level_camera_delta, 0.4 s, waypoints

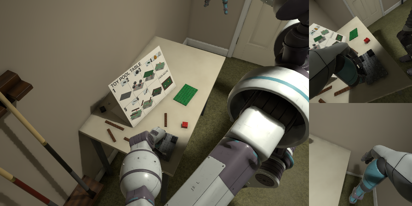R 385 755 1326, 0 100 0, -77 0 64, 119, tips 21 -14 152, 30 130 154, 6 130 155. L 10 1046 521, -1 100 1, -41 0 -91, 26, tips 22 -34 153, 29 -80 154, 6 -80 154. Camera 1866, 0 80 61, 100 0 0

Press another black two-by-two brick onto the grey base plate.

R500500500t500500500i500500500 L503522500500501499486t503474492i500517494m500509497
